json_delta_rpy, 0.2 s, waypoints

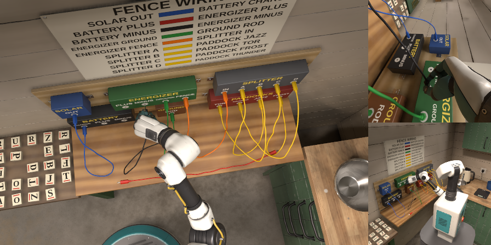R 584 -311 250, 78 -12 -62, 26 96 14, 2, tips 15 35 124, 16 59 125, 7 45 63, -10 43 56, -22 42 50. Base. Camera 244 -340 1293, 26 -8 -96, -29 -96 0

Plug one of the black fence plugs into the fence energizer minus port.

{"arm": {"position": {"x": 5.3, "y": -1.3, "z": 0.1}, "grip": 0.00, "thumb": {"thumb_x": -0.6, "thumb_y": 8.2, "thumb_z": -2.3}, "index": {"index_x": 1.2, "index_y": -8.8, "index_z": -2.9}, "middle": {"middle_x": 0.0, "middle_y": 0.1, "middle_z": 0.0}, "ring": {"ring_x": -0.3, "ring_y": -0.7, "ring_z": 0.2}, "little": {"little_x": 0.6, "little_y": -0.5, "little_z": 0.3}}, "base": {"forward": -0.1, "left": 0.0, "turn_left": 0.0}}
